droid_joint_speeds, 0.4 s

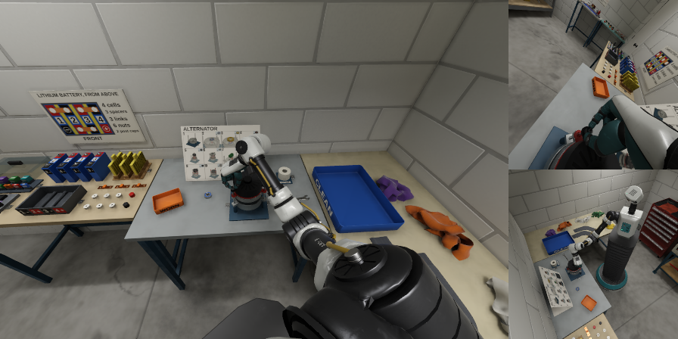R joints 30 25 92 53 -96 -42, 527 -295 182, 1 -1 -100, 61 79 0, 2, tips 16 34 124, 16 58 124, 7 45 63, -10 43 56, -22 41 51. Torso joints 443. Base. Head -37 41. Camera 60 -56 733, 60 -45 -66, -60 -80 0

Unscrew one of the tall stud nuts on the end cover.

[-0.32, -0.37, 0.48, -1.37, 0.29, 1.61, 0.96, 0.000, -0.016, 0.003, -0.001, 0.017, 0.003, 0.000, 0.000, 0.000, 0.000, 0.000, 0.000, 0.000, 0.000, 0.000, 0.000, 0.000, 0.000, 0.000, 0.00, 0.00]
